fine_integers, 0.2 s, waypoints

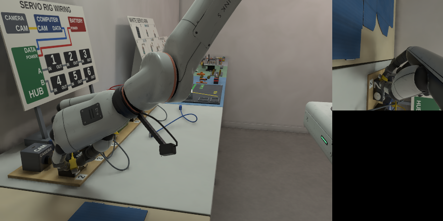R 721 239 60, 44 -55 -71, 77 63 0, 0, tips 29 63 174, 31 94 180, 8 53 98, -14 52 85, -30 52 79. Base. Camera 402 775 344, 21 -94 -28, -98 -22 1
72084,23942,6036,10274,21693,-4307,0,2909,6336,17376,3140,9437,17969,793,5253,9766,-1392,5221,8513,-2997,5221,7941,0,0,0

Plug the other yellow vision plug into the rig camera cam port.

72239,23689,5405,10795,22761,-3724,0,3160,7654,16846,3033,7982,17603,794,5185,9869,-1399,5148,8575,-2844,5138,8037,0,38,1
